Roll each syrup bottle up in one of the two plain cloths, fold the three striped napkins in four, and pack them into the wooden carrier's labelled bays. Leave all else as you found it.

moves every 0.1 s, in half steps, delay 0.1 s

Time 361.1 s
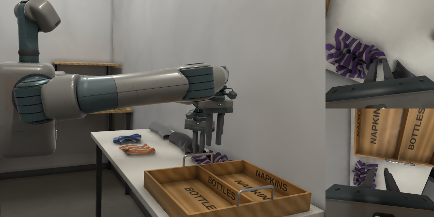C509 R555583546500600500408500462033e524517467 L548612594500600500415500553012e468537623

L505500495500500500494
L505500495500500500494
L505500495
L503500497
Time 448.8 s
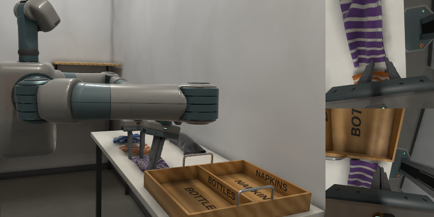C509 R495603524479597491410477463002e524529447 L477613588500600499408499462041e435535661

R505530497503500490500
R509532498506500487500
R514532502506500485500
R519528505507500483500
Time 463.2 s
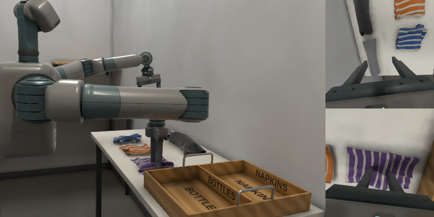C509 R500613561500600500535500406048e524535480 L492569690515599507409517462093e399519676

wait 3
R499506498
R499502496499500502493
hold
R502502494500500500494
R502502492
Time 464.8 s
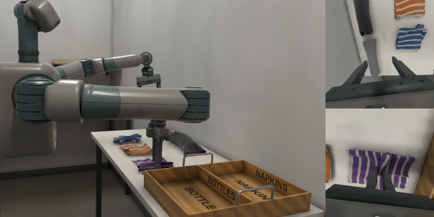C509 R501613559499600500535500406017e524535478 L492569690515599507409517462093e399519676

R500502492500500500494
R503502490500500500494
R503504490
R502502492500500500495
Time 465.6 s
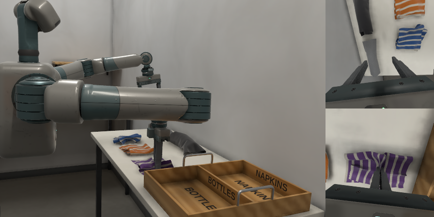C509 R501613557499600500535500406003e525535476 L492569690515599507409517462093e399519676

R499496498
R498488499501502498500
R498480499
R498476499
R500472500
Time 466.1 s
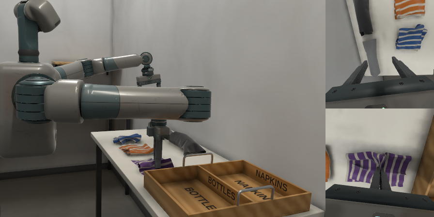C509 R501610557500600500534500406003e525533476 L492569690515599507409517462093e399519676

R500470500
R500468500
R499468498
R499474498
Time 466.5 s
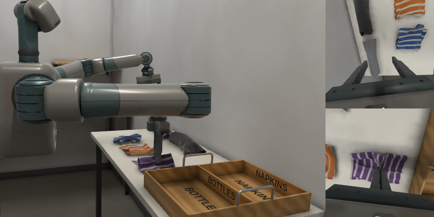C509 R501606557500600500534500406003e525531476 L492569690515599507409517462093e399519676

R499478498
R500486500
hold
hold
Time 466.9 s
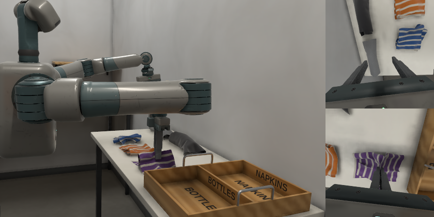C509 R501602557500600500534500406003e524528475 L492569690515599507409517462093e399519676

hold
R499494498
R499484498
R499472498
R499466498
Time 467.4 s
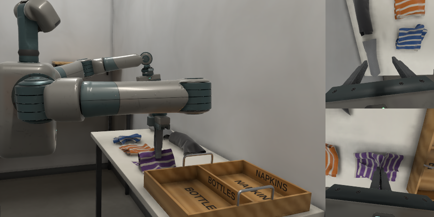C509 R501601557500600500534500406003e524528475 L492569690515599507409517462093e399519676

R499460498
R500454500
R500450500500498500500
R498448499
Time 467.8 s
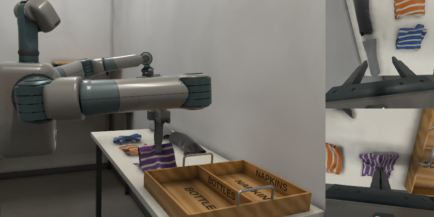C509 R501593557500600500534500406003e524522475 L492569690515599507409517462093e399519676

R499450498e496464501
R498450499
R498454499
R498460499
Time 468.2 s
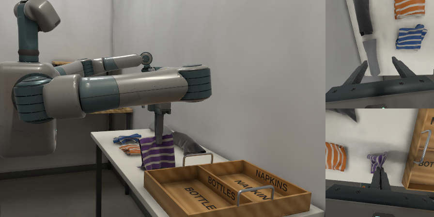C509 R501584557500600500535500406003e523517475 L492569690515599507409517462093e399519676

R499470498
R501476498
hold
hold
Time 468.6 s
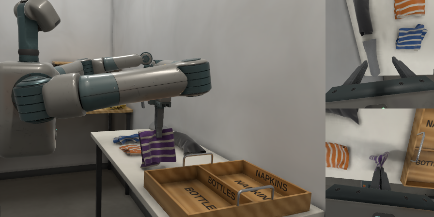C509 R501579557500600500535500406003e523514475 L492569690515599507409517462093e399519676

hold
R499500498
hold
hold
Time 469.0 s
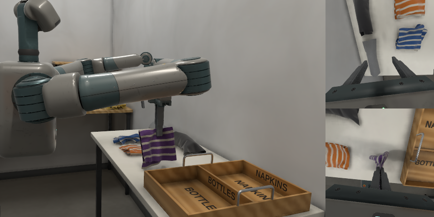C509 R502579557500600500535500406003e523514475 L492569690515599507409517462093e399519676

hold
hold
R503486497
R510470494
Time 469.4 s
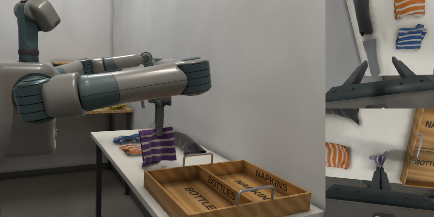C509 R502578557500600500535500406003e523514475 L492569690515599507409517462093e399519676

R517450492
R521440489
R526438488
R530440489500498500500
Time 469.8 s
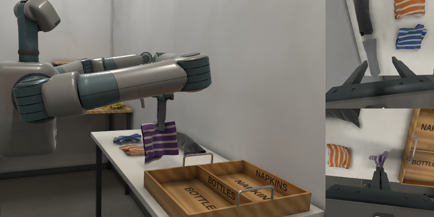C509 R505570556500600500535500406003e522509473 L492569690515599507409517462093e399519676

R536442489
R540444488
R544448489500498500500
R546452489e493476494
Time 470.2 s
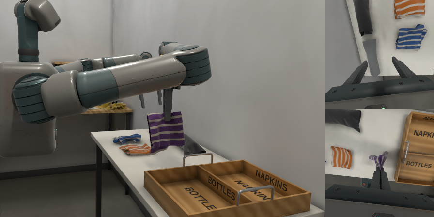C509 R511560555500600500536500407003e521505471 L492569690515599507409517462093e399519676

R542460490e493478494
R533470492
R520482495
hold
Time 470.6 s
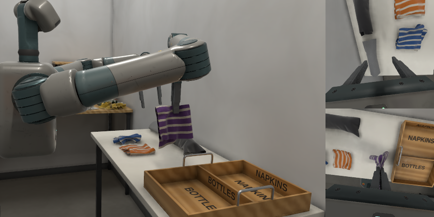C509 R518553554500600500536500407003e520502470 L492569690515599507409517462093e399519676

R502498499
R501500498500498500500
hold
hold
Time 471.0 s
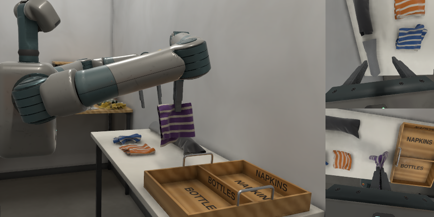C509 R519553554500600500537500407003e520502470 L492569690515599507409517462093e399519676

hold
hold
hold
B502496500
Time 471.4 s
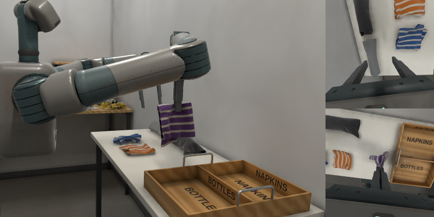C509 R519553554500600500537500407003e520502470 L492569690515599507409517462093e399519676

B506485500
B512470501
B516459501
B517456500
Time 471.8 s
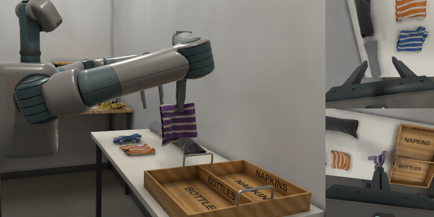C509 R525553548500600499537499407003e529502462 L498569684515599506409517462093e407519668

B515462500
B510475501
hold
hold
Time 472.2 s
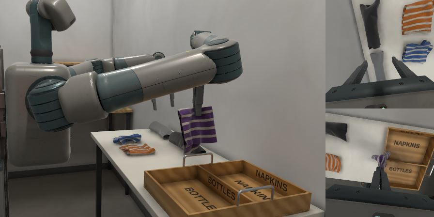C509 R537553535499600500537501407003e538502453 L510569671515599507409516462093e416519658

hold
hold
hold
hold
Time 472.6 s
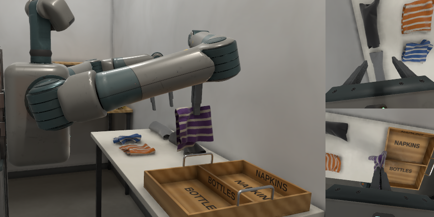C509 R535553537500600500537500407003e537502454 L508569673515599507409517462093e415519659

hold
R496500499
hold
hold
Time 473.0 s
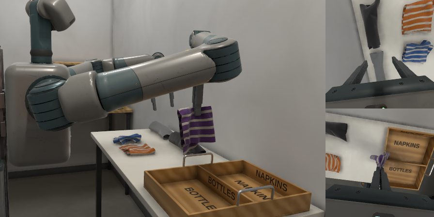C509 R536553536500600500537500407003e537502453 L509569673515599507409517462093e415519659

hold
hold
hold
hold
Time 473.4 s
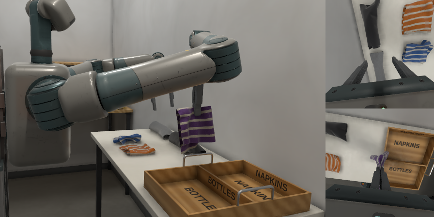C509 R536553537500600500537500407003e537502453 L509569673515599507409517462093e415519659

hold
hold
hold
R513500497
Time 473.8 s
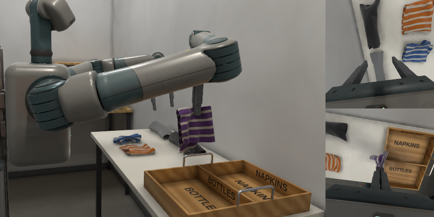C509 R536553537500600500537500407003e537502453 L509569673515599507409517462093e415519659

R530500496
R552500491
R565498488501498498500
R572498484
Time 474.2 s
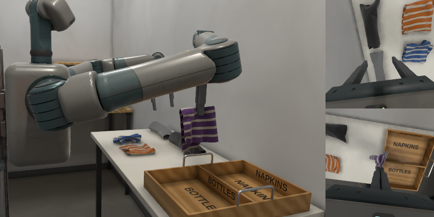C509 R541553536499600500537500407003e538503453 L509569673515599507409517462093e415519659

R575498481
R573500476
R570502471
R565508464
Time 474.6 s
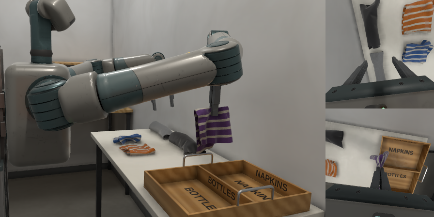C509 R553552534500600500538500408003e538504452 L509569673515599507409517462093e415519659

R566516455
R563528450
R557536447
R547542448
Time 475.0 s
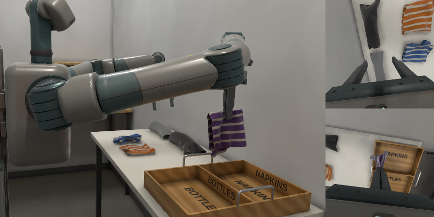C509 R565555526500600500538500408003e539508447 L509569673515599507409517462093e415519659

R533546453
R523554459502498501500
R518560463
R516566465504500501500e504532462
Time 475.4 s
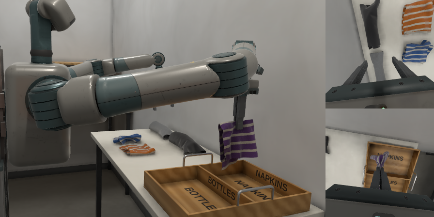C509 R572563519500600500539500408003e540513440 L509569673515599507409517462093e415519659

R512564470504500501500
R509556475504500501500
R505546483504500501500
R503528490
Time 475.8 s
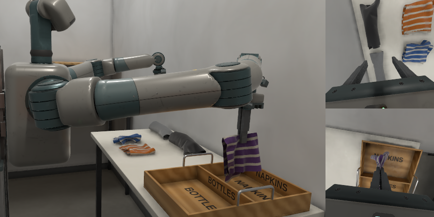C509 R574574514499600502539503408003e541518435 L509569673515599507409517462093e415519659

hold
hold
hold
hold
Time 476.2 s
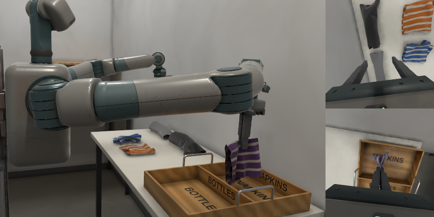C509 R574576513499600503539503408003e541519434 L509569673515599507409517462093e415519659

hold
hold
hold
hold
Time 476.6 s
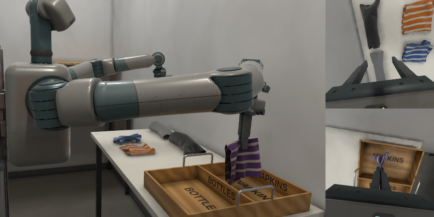C509 R574576513499600503539503408003e541519434 L509569673515599507409517462093e415519659

hold
hold
hold
hold
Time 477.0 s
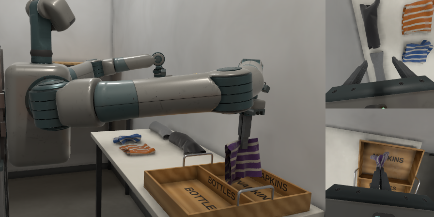C509 R574576513499600503539503408003e541519434 L509569673515599507409517462093e415519659

hold
R500508492504500501500
R502516486507500504500
R504526478511500505500
R507532473513500506500
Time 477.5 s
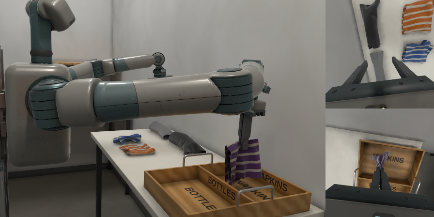C509 R574577513498600505539505408003e541520433 L509569673515599507409517462093e415519659

R508534469515500506500
R509534465517500507500
R510534463519500507500
R512536464519500507500
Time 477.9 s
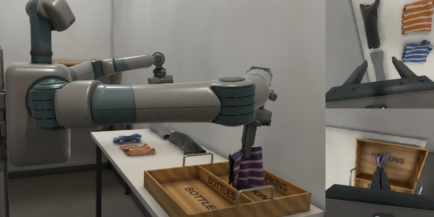C509 R576583508494599513538514409003e540525425 L509569673515599507409517462093e415519659

R512536464519502507500
R512536464519502507500
R511536466519500507500
R511536466519500507500
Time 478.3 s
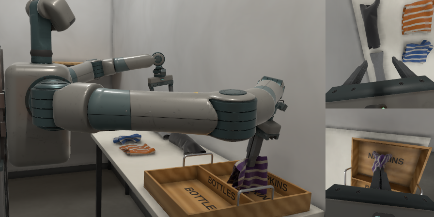C509 R578588502490597524537526411003e538532416 L509569673515599507409517462093e415519659

R513536468519500507500
R511536468519500507500
R511538466519500507500
R511538466519500507500
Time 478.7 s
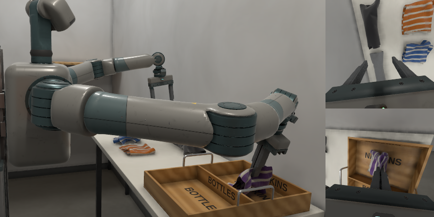C509 R581595496485592535536538415003e535539407 L509569673515599507409517462093e415519659

R513538466519500507500
R512540464519500507500
R511538466517500507500
R511534466515502506500
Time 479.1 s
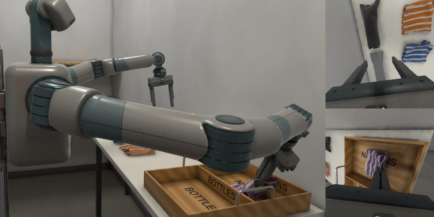C509 R583602490481587545534549419003e533545402 L509569672515599507409517462093e415519659

R510530470513500506500
R509526473512500503500
R508520477508500502500
R505514483506500502500
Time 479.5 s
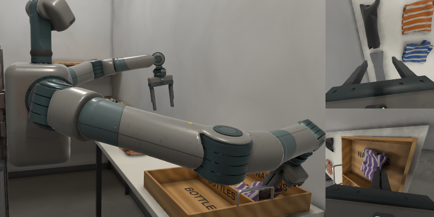C509 R585606486479583551532555423003e532548400 L509569672515599507409517462093e415519659

R503508488
hold
hold
hold
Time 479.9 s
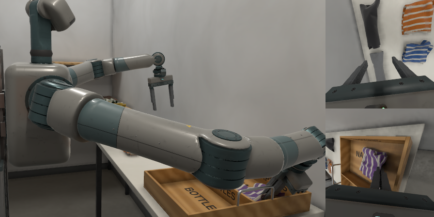C509 R586608484478582553532557424003e531550400 L509569672515599507409517462093e415519659

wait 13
R498500499
hold
hold
hold
R497496503500500500513
R494494509500500500525
